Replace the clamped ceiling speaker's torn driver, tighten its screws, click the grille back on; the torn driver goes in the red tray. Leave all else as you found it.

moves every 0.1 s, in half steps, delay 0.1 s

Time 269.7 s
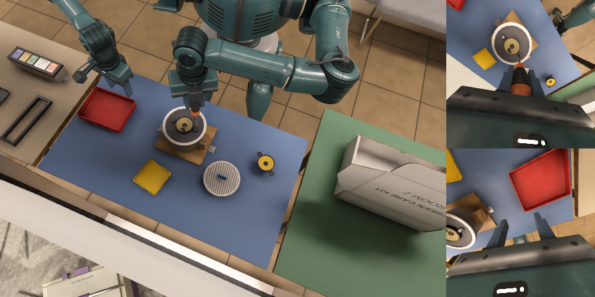C567 R431692375500600500415500553054e388638436 L489667349499600500595501531029e563623340

L496508499502378499500
L495508497502378499500
L497508497502378499500e496482506
L497508497502378499500e498478507
L499508496502378499500
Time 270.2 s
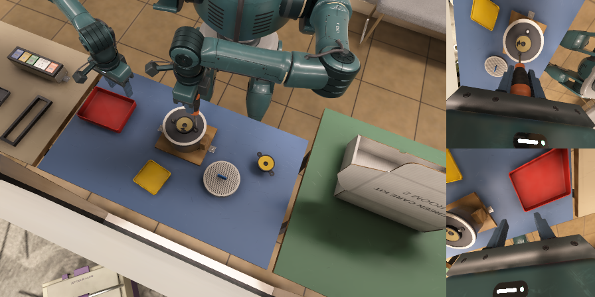C567 R431692375500600500415500553054e388638436 L488667348500600499518501598029e562618341

L499508496502380499500
L501508496502380499500
L501508496502378499500
L503508495502378499500
L503508497502378499500
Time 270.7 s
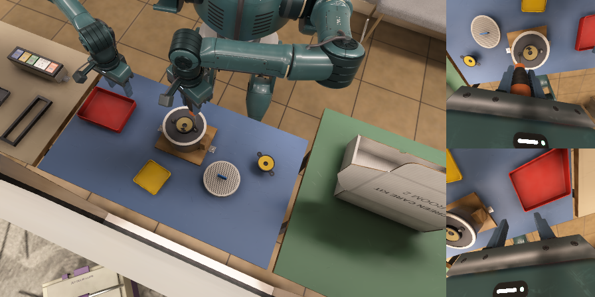C567 R431692375500600500415500553054e388638436 L488667347500600499422501563029e562613342

L506508498500378500500
L506506498500386500500
L504500499503426501500
L500492500503478501500
L497490503500540500500
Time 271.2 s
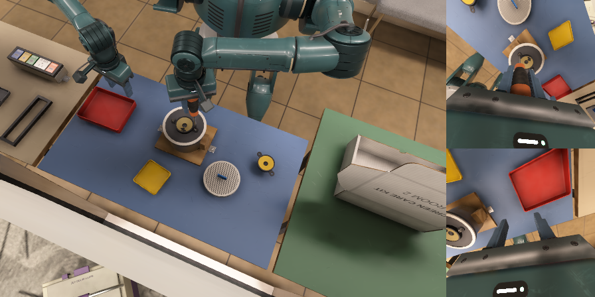C567 R431692375500600500415500553054e388638436 L489667346500600500403500474029e563608344

L495492504500590500500
L495498504500614500500
L495500504502618499500
L496500506500618500500
L498498507501618502500
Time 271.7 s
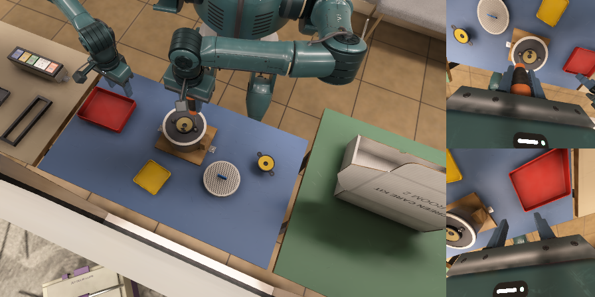C567 R431692375500600500415500553054e388638436 L488666346500600500411500545029e562612343

L500498506501620502500
L502500506500620500500
L503500508500618500500
L503500508502618499500
L504500505502618499500
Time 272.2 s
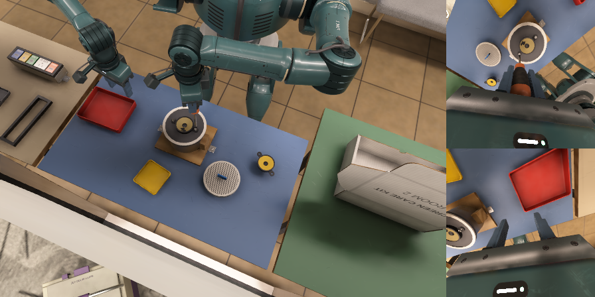C567 R431692375500600500415500553054e388638436 L488666348500600500496500600029e562617341

L505500503500620500500
L507498502501620502500
L507500502500618500500
L506500500500620500500
L506500498500618500500
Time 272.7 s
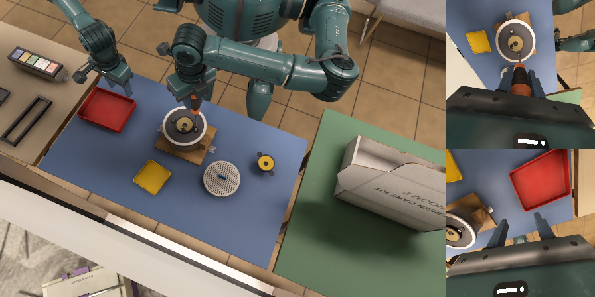C567 R431692375500600500415500553054e388638436 L489666349500600500586500551029e563622340

L505500496502620499500
L507500496500618500500
L505500496500618500500
L503500495500620500500e504504499
L500500494500620500500e507482502
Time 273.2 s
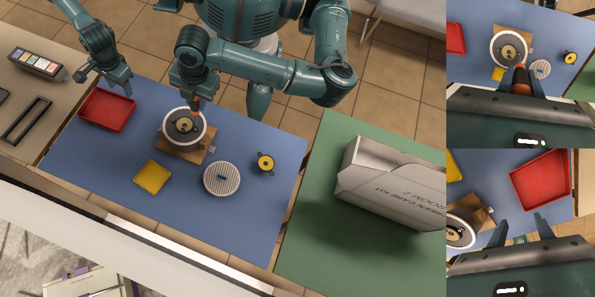C567 R431692375500600500415500553054e388638436 L491666348500600500586500449029e564626339

L500502494500612500500
L501508496500570500500
L501518497500528500500
L500514500
hold
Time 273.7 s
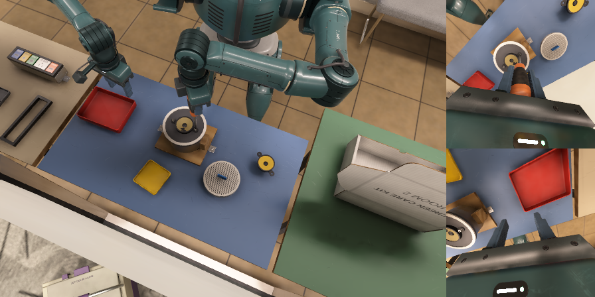C567 R431692375500600500415500553054e388638436 L491667347500600500529500404029e564625339

hold
hold
L501508502502452499500
L499508504500404500500
L500508506500382500500e501486502
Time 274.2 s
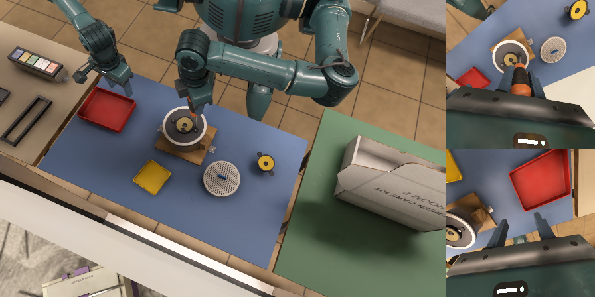C567 R431692375500600500415500553054e388638436 L491667347500600500548500412029e564625339

L498508507500380500500e503480503
L497508505500378500500
L496506506501376497500
L495506504501378497500
L495506504501378497500
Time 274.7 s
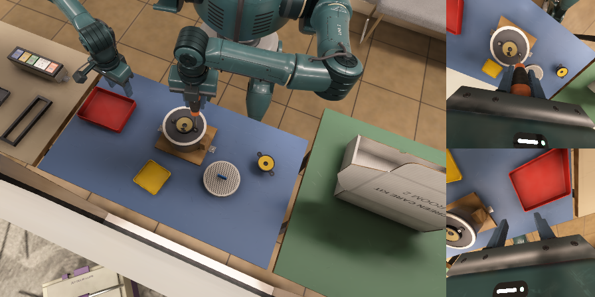C567 R431692375500600500415500553054e388638436 L490667349500600500600500500029e564621340

L494506502500378500500
L494508502499378498500
L496508499501380497500
L495508497502378499500
L497508497502378499500e496480508
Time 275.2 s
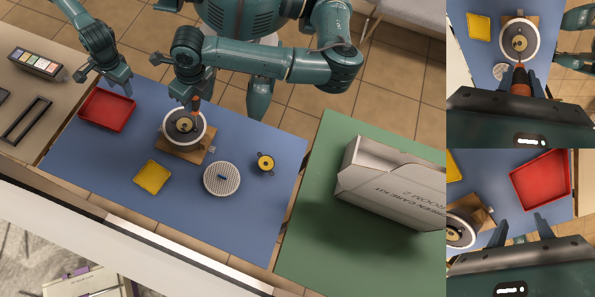C567 R431692375500600500415500553054e388638436 L488667349500600499548501587029e563616341

L497508497502378499500e497474510
L499508496502378499500e496478508
L499508496502378499500
L501508496502378499500
L501508496502380499500
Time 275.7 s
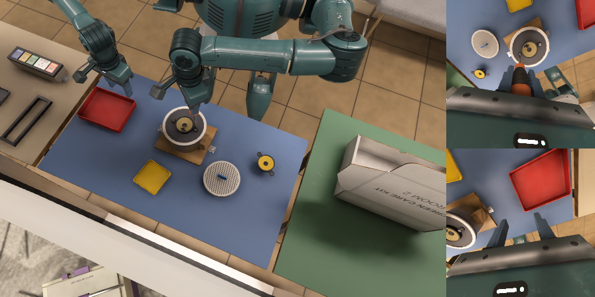C567 R431692375500600500415500553054e388638436 L488667347500600499446500584029e563610343

L503508495502380499500
L503508497502378499500
L506508498500378500500
L504506499500386500500e501472515
L502500499500426500500
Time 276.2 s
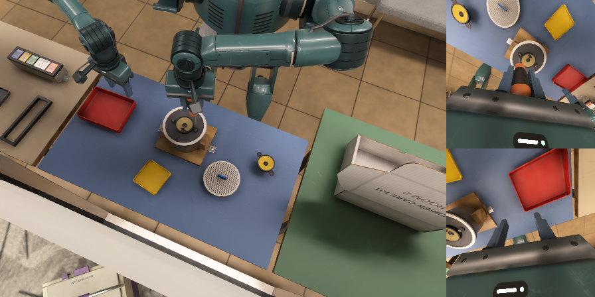C567 R431692375500600500415500553054e388638436 L489667346500600499400500493029e563604346

L500492500502478499500
L497490503500540500500
L495492504501590502500
L495498504500614500500
L495500504500618500500
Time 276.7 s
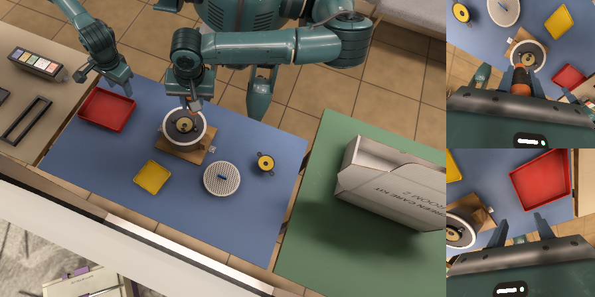C567 R431692375500600500415500553054e388638436 L488666346500600500403500525029e563605346

L496500506500618500500
L498500507500620500500
L500500506502620499500
L503498508503618501500
L502498506501618502500
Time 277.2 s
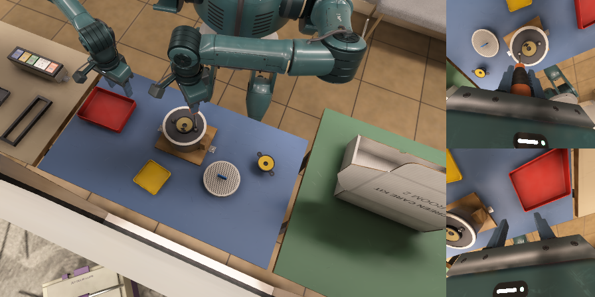C567 R431692375500600500415500553054e388638436 L487666348500600500465500594029e562611343

L504500505500618500500e503514495
L504500505500620500500
L506500504500618500500
L507500502500618500500
L507500502502620499500
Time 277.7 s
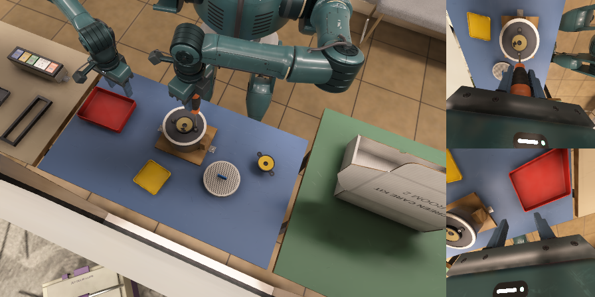C567 R431692375500600500415500553054e388638436 L489666349500600500565500576029e563616341

L506500500502620499500
L506500498500620500500
L506500498500618500500
L505500496500618500500
L504500494500618500500
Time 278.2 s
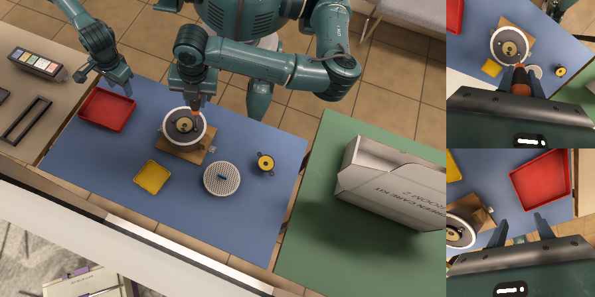C567 R431692375500600500415500553054e388638436 L490666349500600500598500479029e564621340

L504500494500620500500
L503500495502620499500
L500502494500612500500
L499510496501572502500
L499516498500528500500
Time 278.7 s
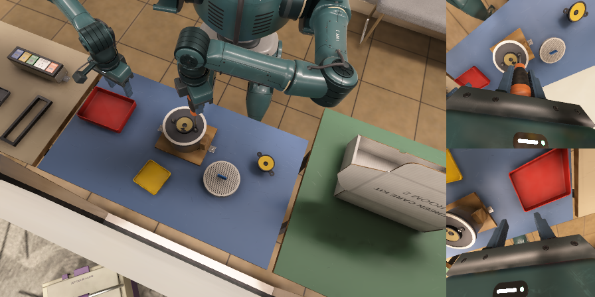C567 R431692375500600500415500553054e388638436 L491666347500600500531500405029e564626339

L500512500
L500508500
hold
hold
L501508502500452500500
L500508506500404500500e503488501
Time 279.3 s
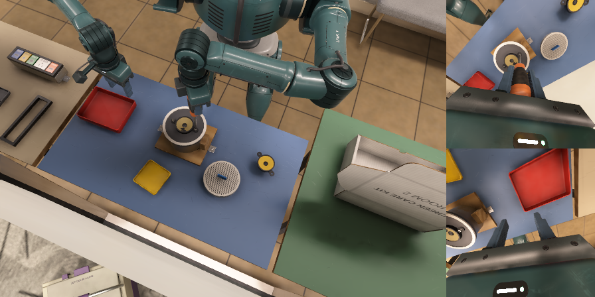C567 R431692375500600500415500553054e388638436 L491667347500600500528500404029e564627339

L498508507500382500500e499484503
L497508505499380498500e499486503
L496508506502378499500e499488503
L496508506500378500500
L495508504500378500500
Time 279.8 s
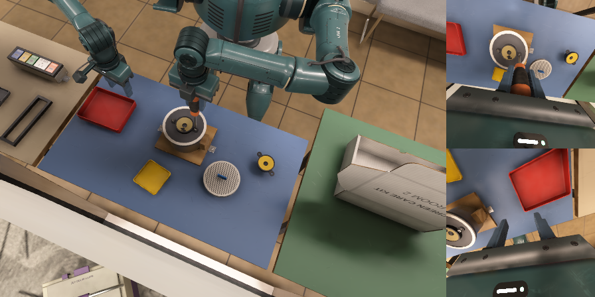C567 R431692375500600500415500553054e388638436 L490667348500600500595500468029e564623339

L495508504502380499500
L494508502502378499500
L494508500501378497500
L494508500501378497500
L496508499502380499500
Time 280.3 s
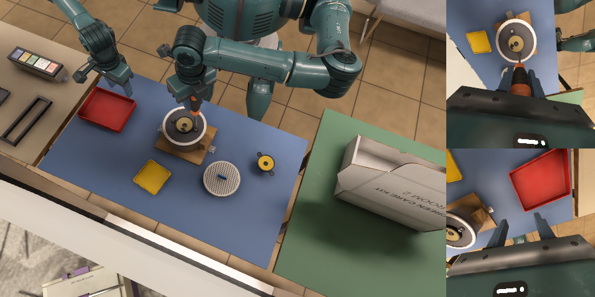C567 R431692375500600500415500553054e388638436 L488667349500600499566501575029e563618341

L497508497502378499500e498478507
L497508497502378499500
L497508497502378499500
L499508496502380499500
L501508496502380499500
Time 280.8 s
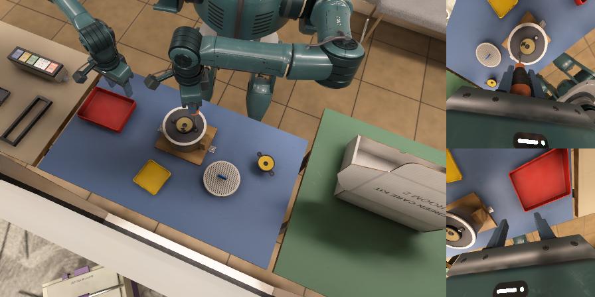C567 R431692375500600500415500553054e388638436 L487667348500600499475501597029e562613342

L501508496502380499500
L503508497502378499500
L503508497500378500500
L506508498501378502500
L506506498501386502500
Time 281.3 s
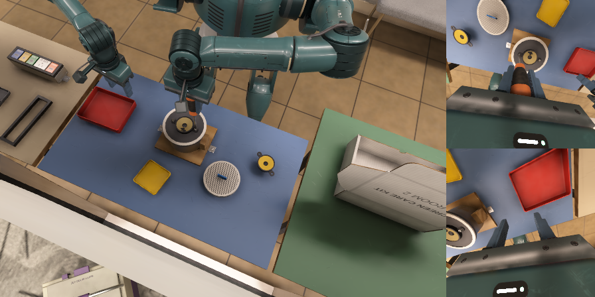C567 R431692375500600500415500553054e388638436 L488667346500600499403501525029e562608344

L502500499503424501500
L498492501502478499500
L497490503500540500500
L495492504501590502500
L495498504501614502500e499522490
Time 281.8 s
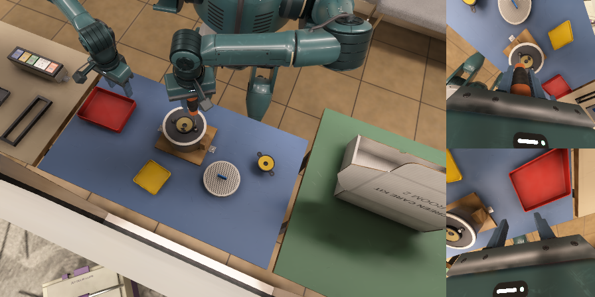C567 R431692375500600500415500553054e388638436 L488666346500600500401500485029e563605346

L495500504502618499500
L496500506500618500500
L498500507500618500500
L500500506501618502500
L502500506500618500500
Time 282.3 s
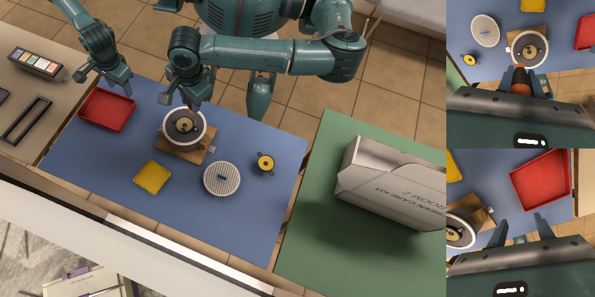C567 R431692375500600500415500553054e388638436 L487666347500600500445500584029e562612343

L502500506500620500500
L503498508500620500500
L504498505502620499500
L508500504502620499500
L507500502500620500500
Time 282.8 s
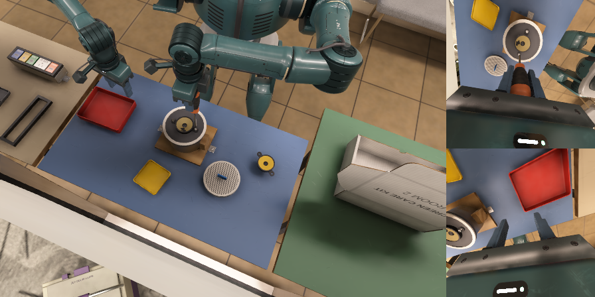C567 R431692375500600500415500553054e388638436 L488665349500600500538500593029e562617341

L507500502501620502500
L506500500500618500500
L508500497500620500500e505510496
L505500496500620500500
L505500496500620500500
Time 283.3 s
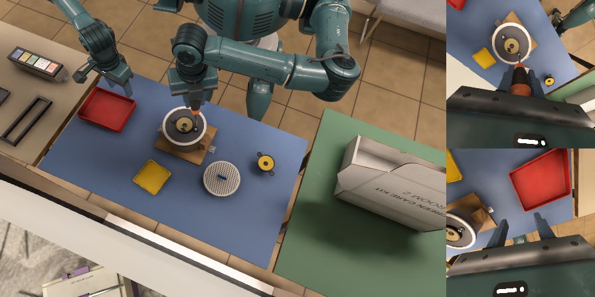C567 R431692375500600500415500553054e388638436 L490666349500600500599500511029e564621340

L505500496500620500500
L503500495500620500500
L502500493500618500500
L500502494500612500500
L499508496500572500500
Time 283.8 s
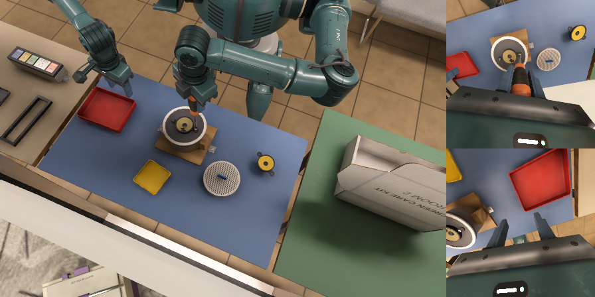C567 R431692375500600500415500553054e388638436 L491666347500600500557500418029e564625339

L499516498
L500514500
L500508500500500500500
hold
hold
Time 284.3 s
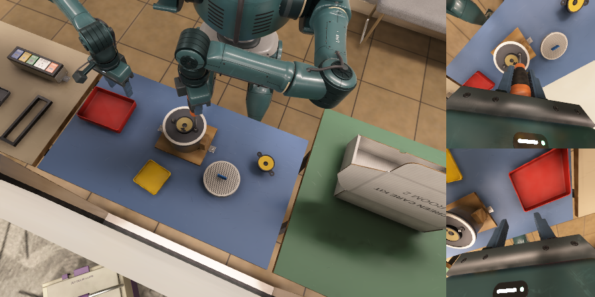C567 R431692375500600500415500553054e388638436 L491667347500600500528500404029e564627339

L501508502500450500500
L500508506500402500500
L498508507500380500500
L498508507502378499500
L497508505502376499500
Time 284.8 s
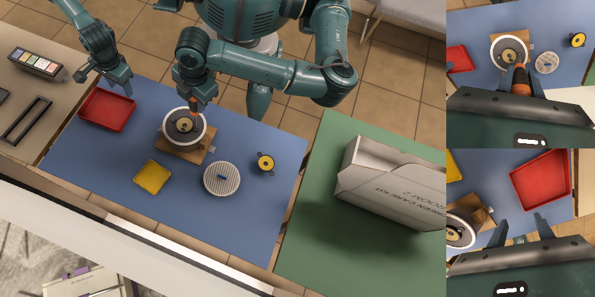C567 R431692375500600500415500553054e388638436 L490667348500600499581500441029e564626339

L496508506502376499500
L496508506501376497500e497480505
L493508504501376497500
L494508502501378497500
L494508502502378499500
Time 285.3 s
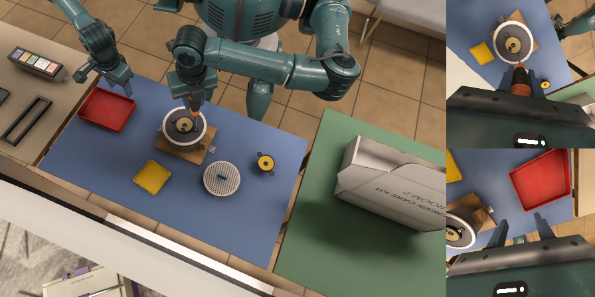C567 R431692375500600500415500553054e388638436 L489667349500600499585501553029e563620340

L496508499502376499500
L496508499502376499500
L495508497502376499500
L497508497502376499500
L499508496502376499500
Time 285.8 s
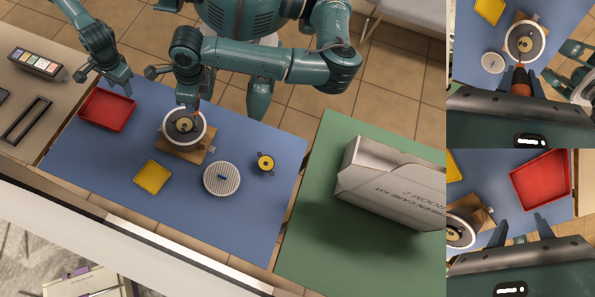C567 R431692375500600500415500553054e388638436 L488667348500600499503501600029e562617341

L499508496502376499500
L501508496502376499500
L501508496503376501500
L503508497503376501500e504476507
L503508497503378501500
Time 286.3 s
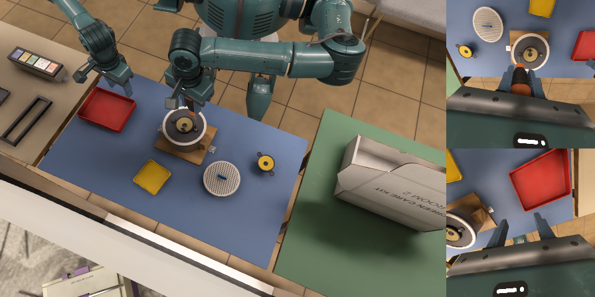C567 R431692375500600500415500553054e388638436 L488667346500600499412501548029e562612343

L506508498500376500500
L506508500500376500500
L506508500500376500500
L506508500501376502500
L507508502500376500500
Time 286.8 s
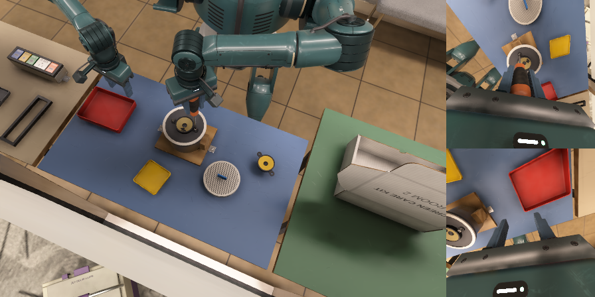C567 R431692375500600500415500553054e388638436 L489667346500600499417500445029e563605345

L505508503500384500500
L503508501500424500500
L503508501500468500500
hold
L500508500
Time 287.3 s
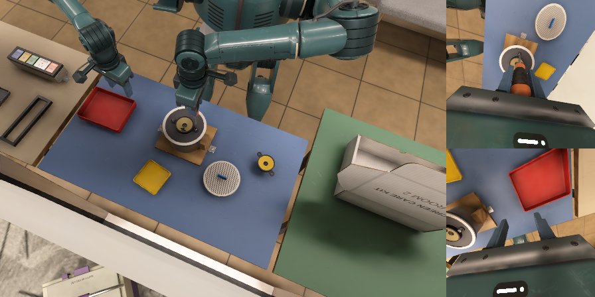C567 R431692375500600500415500553054e388638436 L490667346500600500468500405029e564599348

R500500500500500500520 L500504500
L500488500
L504470501
L520454502
L544454504
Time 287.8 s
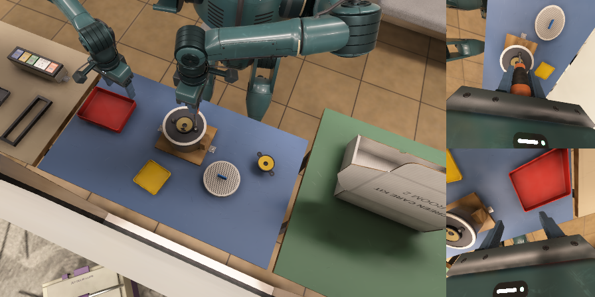C567 R431692375500600500415500553074e388638436 L491663346500600500468500405029e564598349

L578470507
R502500499500498500500 L608490508
R513500494500486500500 L624500511502500499500
R529498486500468500500 L627502512
R547496476500446500500e500496439 L624502511e622504529
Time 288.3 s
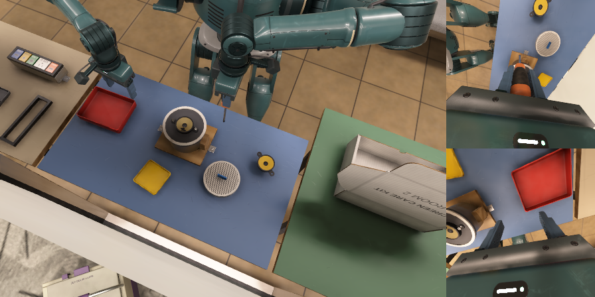C567 R433691373500600500410500543074e388638433 L518658349500600500468500405029e593594351

R563494468500428500500 L627502512
R572492463500416500500 L627502512
R574494462500412500500 L627502512
R574494462499412498500 L624502511502502499500
R576496462499412498500 L625500513
